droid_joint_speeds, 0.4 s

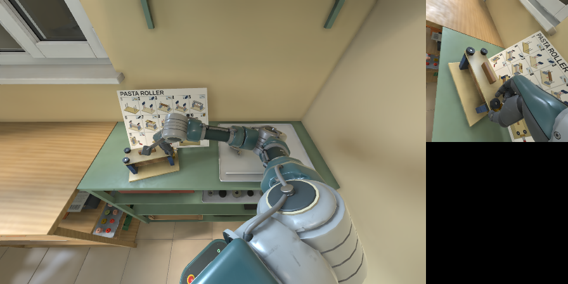R joints 43 47 -48 119 38 -80 43, 522 -125 121, 0 -1 -100, 98 20 0, 20, tips 14 22 124, 15 72 125, 7 43 73, -10 41 63, -22 40 56. Torso joints 723. Base. Head -39 50. Camera 113 -52 620, 50 -40 -77, -63 -78 0

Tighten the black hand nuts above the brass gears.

[0.14, 0.14, 0.06, -0.17, 0.71, 0.33, -0.96, 0.79, 0.000, 0.000, 0.000, 0.000, 0.000, 0.000, -0.002, 0.001, 0.003, 0.000, 0.000, 0.004, -0.001, 0.000, 0.004, 0.000, 0.000, 0.000, 0.000, 0.00, 0.00]
